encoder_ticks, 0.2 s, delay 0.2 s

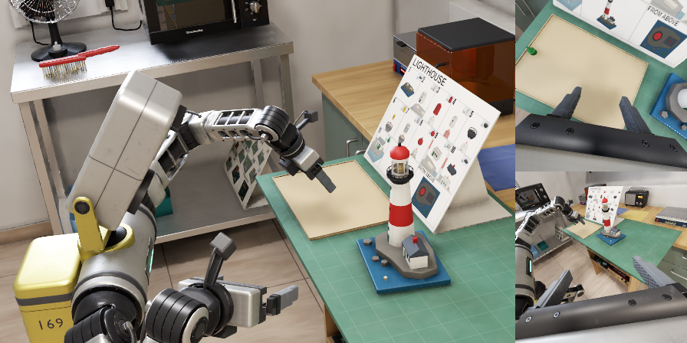R joints 29 75 33 115 -48 89 -15, 304 -285 278, 43 80 -42, 89 -46 5, 110. L joints 106 70 -86 115 -107 93 67, 469 357 96, 47 23 -85, 44 -90 0, 70. Torso joints 224. Base. Camera 334 -1180 927, 0 89 -46, 99 -5 -10
2373,2897,2426,3358,1505,3061,1878,110,3251,2848,1070,3351,830,3111,2812,70,224,0,0,2048

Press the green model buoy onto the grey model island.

2372,2897,2426,3358,1504,3061,1878,110,3217,2951,1079,3260,807,3073,2707,70,224,0,0,2048
